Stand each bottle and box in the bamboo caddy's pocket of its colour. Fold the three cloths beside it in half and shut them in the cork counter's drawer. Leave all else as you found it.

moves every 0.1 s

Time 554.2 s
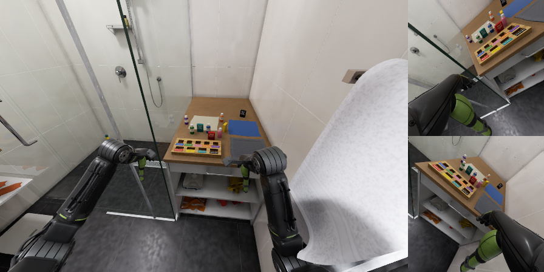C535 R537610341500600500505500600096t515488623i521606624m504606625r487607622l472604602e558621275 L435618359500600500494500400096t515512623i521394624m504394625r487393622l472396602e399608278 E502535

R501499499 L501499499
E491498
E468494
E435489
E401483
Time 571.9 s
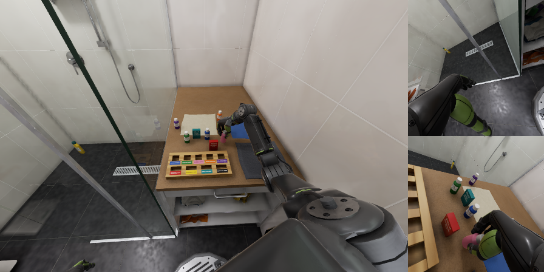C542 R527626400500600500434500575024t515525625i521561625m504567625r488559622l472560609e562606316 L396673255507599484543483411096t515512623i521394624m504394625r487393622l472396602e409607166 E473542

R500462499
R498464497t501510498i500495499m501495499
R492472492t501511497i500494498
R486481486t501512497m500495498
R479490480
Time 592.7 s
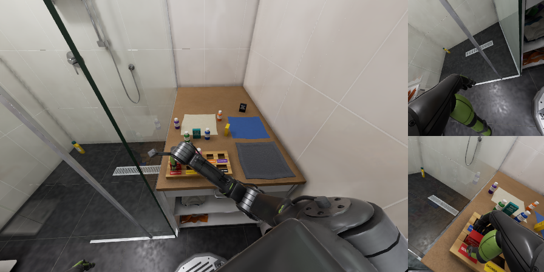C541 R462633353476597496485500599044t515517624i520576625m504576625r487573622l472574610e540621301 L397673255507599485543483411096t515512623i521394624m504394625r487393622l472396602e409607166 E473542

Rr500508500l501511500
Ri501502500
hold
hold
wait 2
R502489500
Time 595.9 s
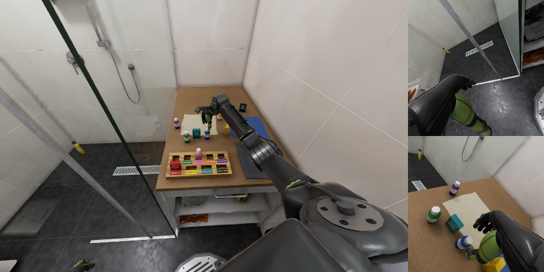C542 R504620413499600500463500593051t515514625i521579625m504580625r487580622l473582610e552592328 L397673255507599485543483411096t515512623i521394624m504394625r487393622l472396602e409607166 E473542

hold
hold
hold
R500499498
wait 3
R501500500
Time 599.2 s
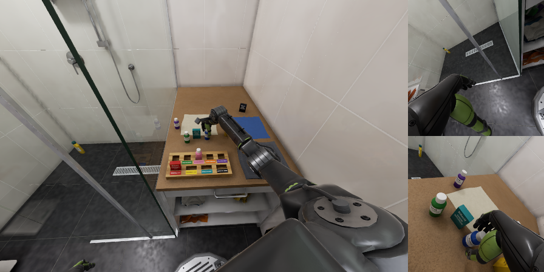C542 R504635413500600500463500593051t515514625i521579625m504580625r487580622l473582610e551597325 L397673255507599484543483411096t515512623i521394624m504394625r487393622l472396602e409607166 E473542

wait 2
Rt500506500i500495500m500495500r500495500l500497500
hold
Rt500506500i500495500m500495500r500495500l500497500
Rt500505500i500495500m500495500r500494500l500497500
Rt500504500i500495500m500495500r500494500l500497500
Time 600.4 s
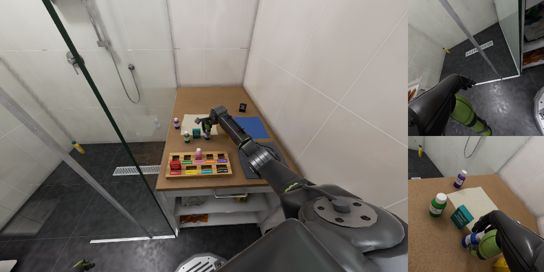C542 R504635413500600500463500593028t515524625i521566626m504568626r487563622l473573610e551597325 L397673255507599484543483411096t515512623i521394624m504394625r487393622l472396602e409607166 E473542

Rt500505499i500499500m500498500r500498500l500490500
Rt501511498i499498499m500497499
hold
Ri500497499m500497499
Ri500495499m500496499
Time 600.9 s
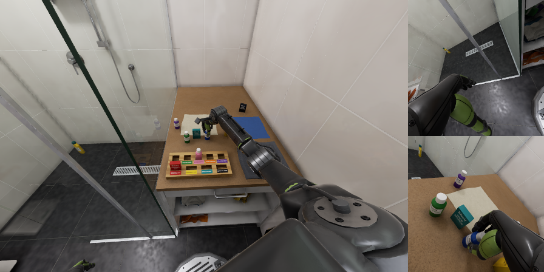C542 R504635413500600500463500593026t515526625i521566626m504569626r487561622l473563610e551597325 L397673255507599484543483411096t515512623i521394624m504394625r487393622l472396602e409607166 E473542

hold
hold
R501489500
R501477500
R500465500
R500460499t500509498m501496499
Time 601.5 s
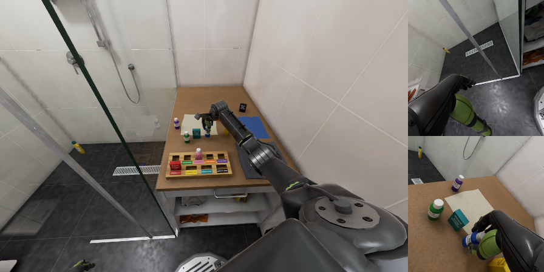C542 R504627413500600500463500593026t515526625i521565626m503569626r487561622l473563610e551595327 L396673255507599484543483411096t515512623i521394624m504394625r487393622l472396602e409607166 E473542

R499457498t500510497
R497460495t501511497i500495498m501495498
R491470488500497499500t501511497i500494498
R483482480500494500500
R476492474499493500500e499504498
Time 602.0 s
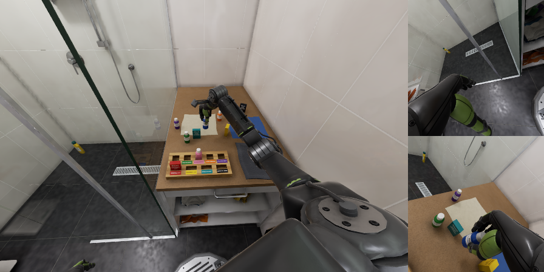C542 R499609408500600501459499591025t516527624i522565625m504569625r487561622l473563610e551590329 L397673255507599484543483411096t515512623i521394624m504394625r487393622l472396602e409607166 E473542

R472497469499492500500
R472499468500491500500
R471499468500491500500
R471499468499491500500
R472499468499492500500
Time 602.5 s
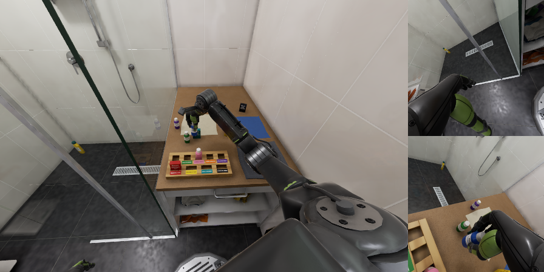C542 R485608394501600500446500584025t516527624i522565625m504569625r487561622l473563610e548594327 L397673255507599484543483411096t515512623i521394624m504394625r487393622l472396602e409607166 E473542

R472499468500492501500
R472499468500491501500
R472499468499491500500
R473500469499492500500
R476507473500493500500
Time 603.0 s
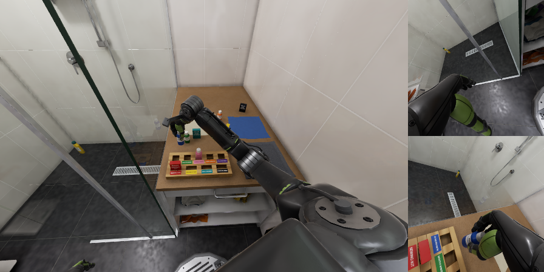C541 R467609375501600500432500573025t516527624i522565625m504569625r487561622l473563610e541598325 L397673255507599484543483411096t515512623i521394624m504394625r487393622l472396602e409607166 E473542

R481516479500495500500
R489527486500497501500
R494535491
R498531495
R499520498
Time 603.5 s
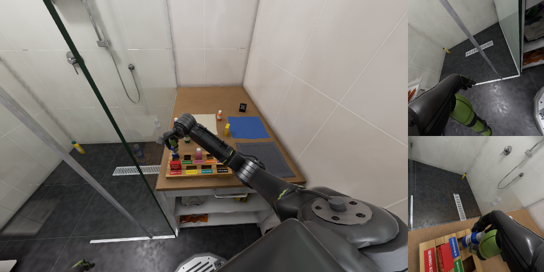C541 R460623368500600500428500570025t516527624i522565625m504569625r487561622l473563610e540605320 L397673255507599484543483411096t515512623i521394624m504394625r487393622l472396602e409607166 E473542

R500510499
hold
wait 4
R502498500
hold
hold
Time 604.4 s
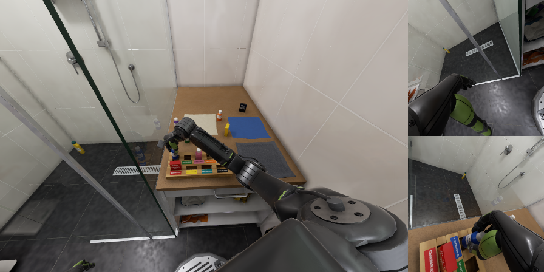C541 R460626368500600500428500570025t516527624i522565625m504569625r487561622l473563610e541606319 L397673255507599484543483411096t515512623i521394624m504394625r487393622l472396602e409607166 E473542

hold
R502499500
R503501501
R503502502
R502503501
R501503499
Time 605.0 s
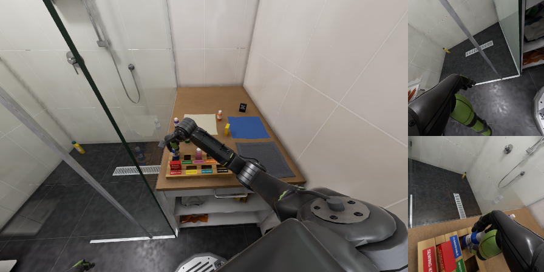C541 R461627369500600500428500570025t516527624i522565625m504569625r487561622l473563610e541606318 L397673255507599484543483411096t515512623i521394624m504394625r487393622l472396602e409607166 E473542

R501503499
R501503499
R501503499
R501503500
R501503500
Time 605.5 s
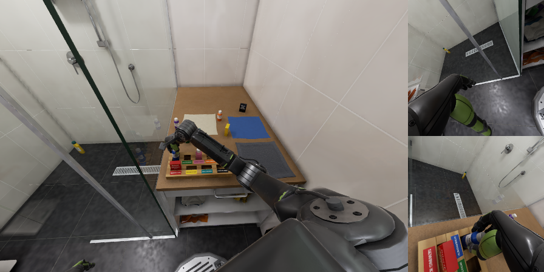C541 R461630369500600500428500570025t516527624i522565625m504569625r487561622l473563610e541607318 L397673255507599484543483411096t515512623i521394624m504394625r487393622l472396602e409607166 E473542

R501502499
R501502499
R501503500
R501503500
R501502500
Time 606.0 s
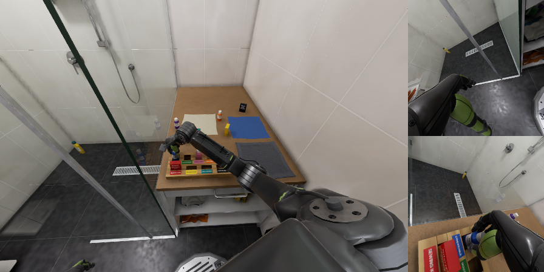C541 R461632369500600500428500570025t516527624i522565625m504569625r487561622l473563610e541608317 L397673255507599484543483411096t515512623i521394624m504394625r487393622l472396602e409607166 E473542

R501503500
R502503499
R502503499
R501499500
hold
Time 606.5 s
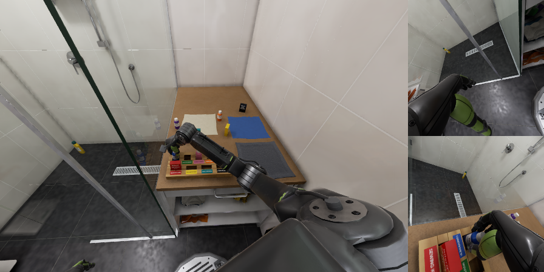C541 R461633369500600500428500570025t516527624i522565625m504568625r487561622l473563610e542608317 L397673255507599485543483411096t515512623i521394624m504394625r487393622l472396602e409607166 E473542

hold
hold
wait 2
R502499500t499506499i499496499m500497499
Rt500501500i500499500m500499500
Rt500498500i500502500m500502500r500502500l500502500
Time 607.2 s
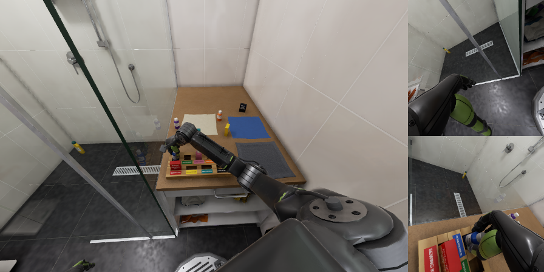C541 R461633369500600500428500570026t516526624i521565625m504568625r487561622l473563610e542608317 L397673255507599485543483411096t515512623i521394624m504394625r487393622l472396602e409607166 E473542

Rt500497500i500504500m500504500r500504500l500504500
Rt500493500i500510500m500508500r500512500l500512500
Rt499492500i500510500r500510500l500514500
Rt499494500m500504500r500510500
Rr500506500
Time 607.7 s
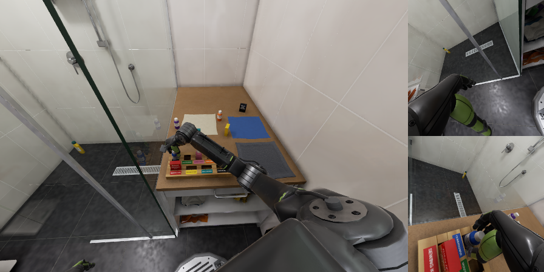C541 R461633369500600500428500570044t515517625i522576625m504577626r487574622l472578610e542608317 L397673255507599484543483411096t515512623i521394624m504394625r487393622l472396602e409607166 E473542

hold
hold
hold
hold
R501489499t500501500
R501477499
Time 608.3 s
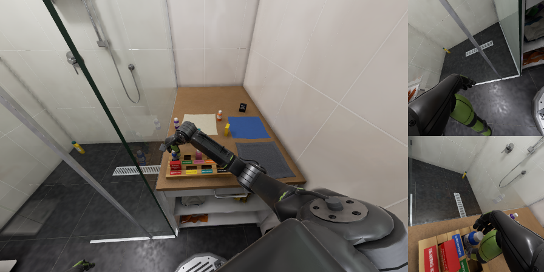C541 R461630369500600500428500570045t515517625i522577625m504577625r487577622l472579610e541608317 L397673255507599484543483411096t515512623i521394624m504394625r487393622l472396602e409607166 E473542

R501466500
R501462501500501500500
R504467507500504501500
R509477515499507502500
R515488524498511502500
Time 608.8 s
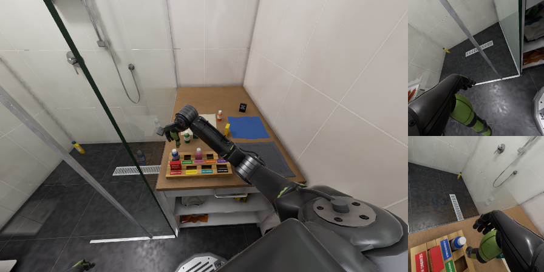C541 R463614373498600499434499575045t515517625i522577625m504577625r487577622l472579610e539602322 L397673255507599485543483411096t515512623i521394624m504394625r487393622l472396602e409607166 E473542

R518496529498515503500
R519500531499516503500
R519500532499515503500
R518499532499515504500
R518499531499516504500
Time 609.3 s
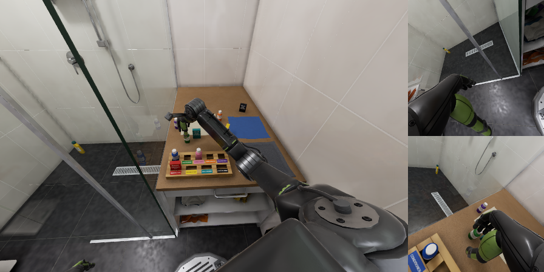C542 R472614389492600497456499590045t515517625i522577625m504577625r487577622l472579610e540599324 L397673255507599484543483411096t515512623i521394624m504394625r487393622l472396602e409607166 E473542

R518500531499516503500
R519500531499516503500
R519500531499515503500
R518500531499515503500
R517504530500513503500
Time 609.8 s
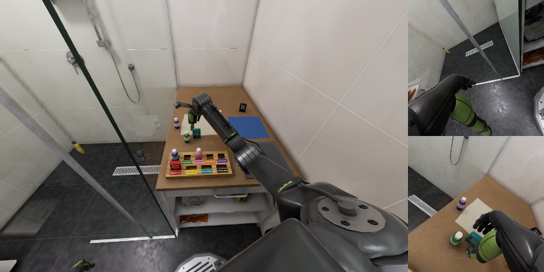C542 R483615408484599498487500599045t515517625i522577625m504577625r487577622l472579610e538594327 L397673255507599485543483411096t515512623i521394624m504394625r487393622l472396602e409607166 E473542

R515510527500510502500
R511513519500506501500
R506512512
R503508505
hold
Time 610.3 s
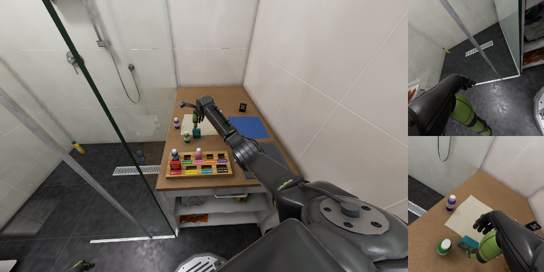C542 R486621416483598499494500600045t515517625i522577625m504577625r487577622l472579610e537591329 L397673255507599484543483411096t515512623i521394624m504394625r487393622l472396602e409607166 E473542

hold
hold
hold
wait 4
R501501499
R501503499
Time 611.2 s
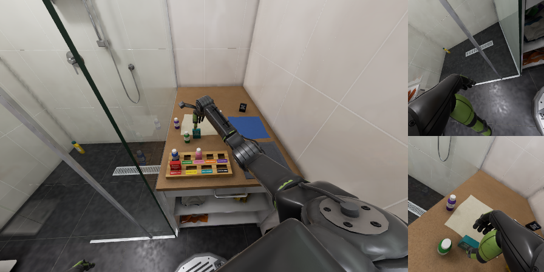C542 R486622416483599499494500600045t515517625i522577625m504577625r487577622l472579610e537592329 L397673255507599484543483411096t515512623i521394624m504394625r487393622l472396602e409607166 E473542

R501504499
R500504499
R500505499
R501505499
R501504500
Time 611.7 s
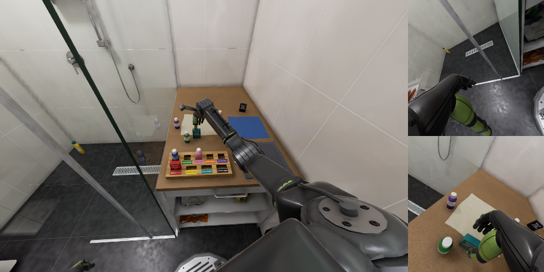C542 R486625416483599499494500600045t515517625i522577625m504577625r487577622l472579610e537593328 L397673255507599484543483411096t515512623i521394624m504394625r487393622l472396602e409607166 E473542

R501504500
R500504499
R501505499
R501505499
R501505499
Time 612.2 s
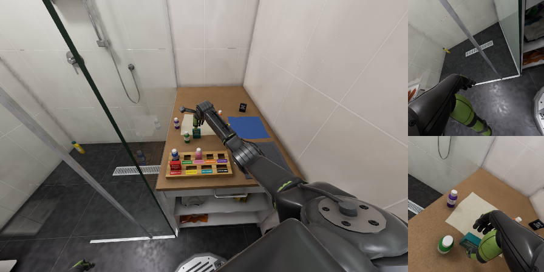C542 R486628416483599499494500600045t515517625i522577625m504577625r487577622l472579610e536594328 L397673255507599484543483411096t515512623i521394624m504394625r487393622l472396602e409607166 E473542

R500504499
R500504499
R501505499
R501505499
R501504499
